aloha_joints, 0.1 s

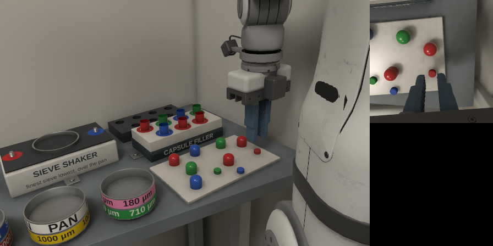R joints 32 -5 133 0 51 -34, 329 -168 50, 0 0 -100, 3 -100 0, 16. Torso joints 323. Camera -38 210 305, 78 -47 -41, -54 -84 -5
[0.560, -0.081, 2.326, 0.003, 0.898, -0.595, 0.15, 0.323]

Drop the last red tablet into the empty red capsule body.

[0.564, -0.078, 2.337, -0.002, 0.886, -0.596, 0.15, 0.323]
